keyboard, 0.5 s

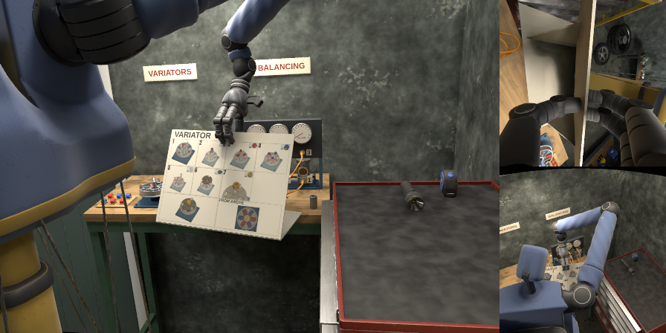R -89 332 1305, -24 81 -54, -33 -59 -73, 0, tips 0 -12 158, 15 9 160, -15 8 160. Base. Camera 579, -2 30 95, 100 7 0

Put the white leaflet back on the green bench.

> d11 f7 w63 i1 l1
